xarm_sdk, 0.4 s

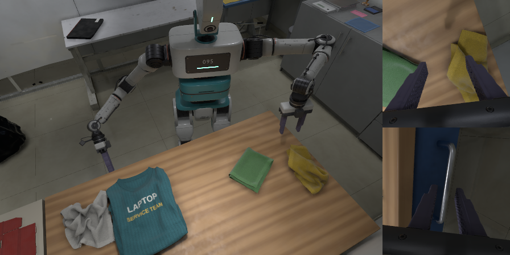R 373 -556 740, 68 24 -70, -66 -22 -72, 32. L 383 375 974, 11 9 -99, 2 100 9, 68. Base. Camera 995 -142 1835, -62 4 -78, 10 99 -3
right.set_servo_cartesian([372.7, -556.3, 739.7, -134.2, 0.2, -71.0])
right.set_gripper_position(213)
left.set_servo_cartesian([382.8, 375.1, 973.6, 174.7, 6.0, 178.6])
left.set_gripper_position(454)
base.move(0.0, 0.0, 0.0)

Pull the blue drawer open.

right.set_servo_cartesian([374.7, -555.8, 738.0, -134.5, -0.1, -71.0])
right.set_gripper_position(193)
left.set_servo_cartesian([382.8, 375.2, 973.8, 174.7, 6.0, 178.6])
base.move(0.0, 0.1, 0.0)
